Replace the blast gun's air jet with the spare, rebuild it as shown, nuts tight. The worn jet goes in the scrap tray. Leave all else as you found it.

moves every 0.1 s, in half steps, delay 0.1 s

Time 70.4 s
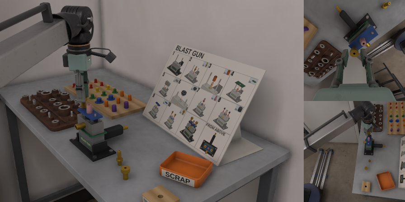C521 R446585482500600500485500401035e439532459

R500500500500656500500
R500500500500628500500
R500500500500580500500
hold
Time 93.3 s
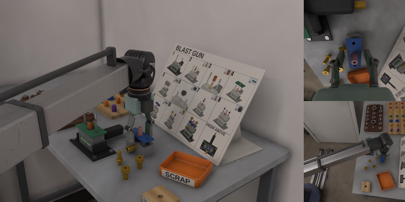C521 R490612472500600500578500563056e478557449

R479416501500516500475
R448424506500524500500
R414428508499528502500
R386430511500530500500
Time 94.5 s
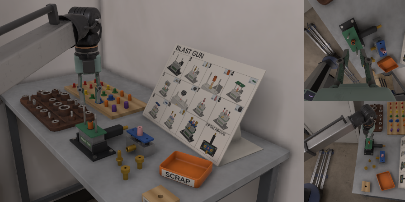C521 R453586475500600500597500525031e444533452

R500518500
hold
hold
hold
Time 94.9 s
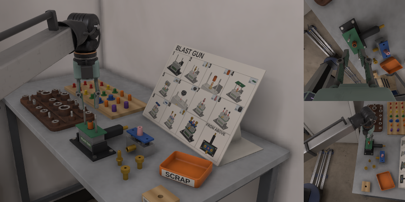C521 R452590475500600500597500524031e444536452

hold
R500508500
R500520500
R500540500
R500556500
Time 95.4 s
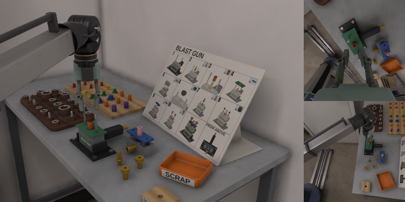C521 R452591475500600500597500524031e444537452

R500564500
R500562500
R500548500
R500532500
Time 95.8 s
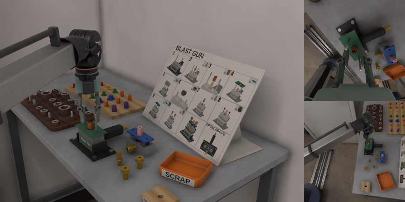C521 R452602475500600500597500524031e444546452

hold
hold
hold
R498500499501500498469
hold
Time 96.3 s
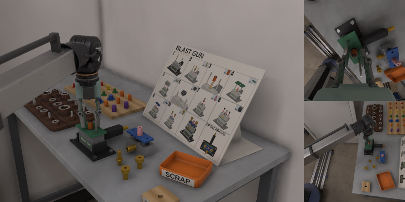C521 R452605475500600500597500524031e444550452

hold
R500500500
hold
hold
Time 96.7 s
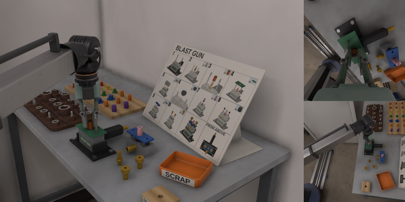C521 R452605475501600500597499524016e443550452

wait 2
R500490500
R500474500
R500446500
R500424500
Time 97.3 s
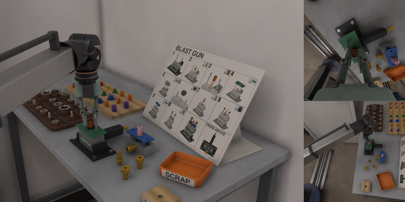C521 R452602475501600500597499524016e443548452

R501408498
R502406494
R508428476
R517456455
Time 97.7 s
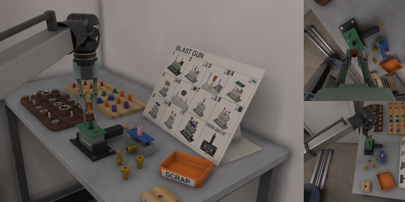C521 R452588475501600500597499524016e443536451

R530498425
R539530402
R543562387
R544584385
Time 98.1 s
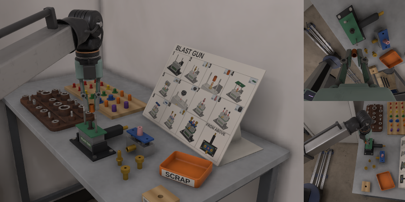C521 R457587462501600500597499524016e447533442

R543602387
R540610395
R536612407
R530610425
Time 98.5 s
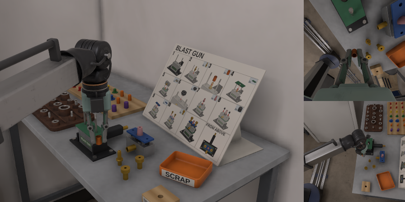C521 R464604444500600500597500524016e453547423

R520594450
R511572473
R503548490
R501530498
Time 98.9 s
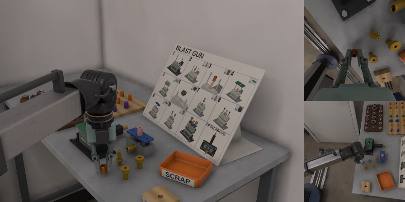C521 R467619435501600500597499524016e456562413

hold
hold
hold
R500504500500500500515
hold
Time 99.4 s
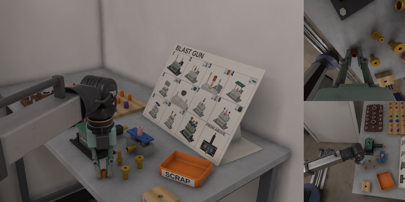C521 R467621435501600500597499524016e456565413

hold
hold
R500498500
hold
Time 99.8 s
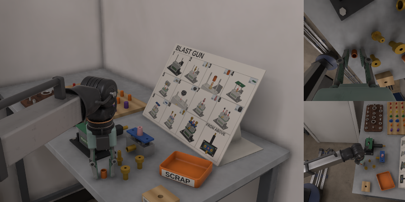C521 R467622435501600500597499524031e456565413

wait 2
R500484500
R499466502
R496440509
R490420523500500500495
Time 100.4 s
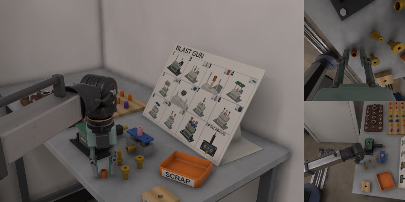C521 R467620435501600500597499524031e456563413

R483402550
R472390577
R462390599
R455396612
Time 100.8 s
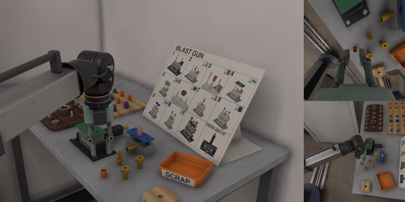C521 R465605442501600500597499524026e454550419

R453408622
R450426625
R455456616
R462488597
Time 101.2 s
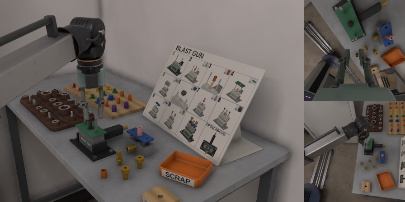C521 R457588461501600500597499524026e448535438

R476526565
R487556538
R496582515
R499592504
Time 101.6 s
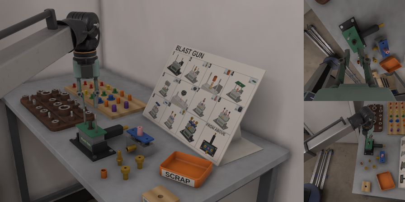C521 R452590475501600500597499524026e444537451

R499578502
R498554499
R500526500
R498512499500500500474
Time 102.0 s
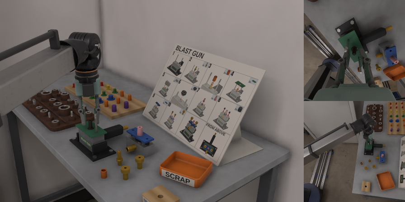C521 R452603475501600500597499524026e443548452

R500504500
hold
hold
hold
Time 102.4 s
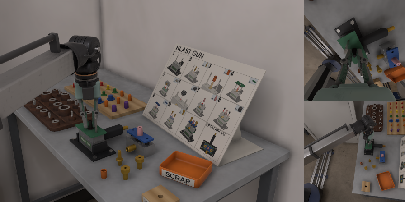C521 R452605475501600500597499524010e443550452

hold
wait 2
R500490500
R500476500
R500448500
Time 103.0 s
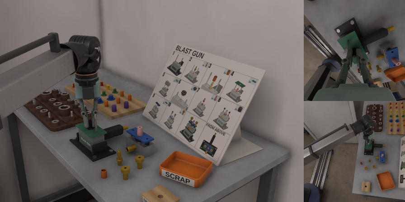C521 R452604475501600500597499524010e443550452

R501422498
R507396498
R515384494
R531400486
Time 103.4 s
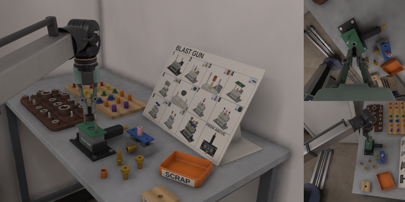C521 R452591475501600500597499524010e444540452

R549428475
R580468460
R607498448
R627522438
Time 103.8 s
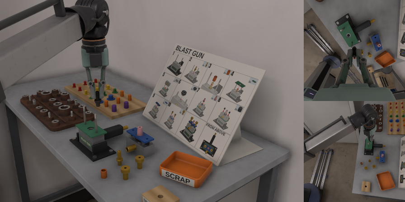C521 R462579471501600500597499524010e450527449

R638536434
R642542432
R642544432
R642544432
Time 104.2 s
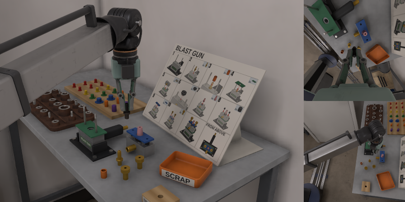C521 R484585460500600500597500524010e470532439

R642544432
R640548431500500500500
R635552434
R614558446
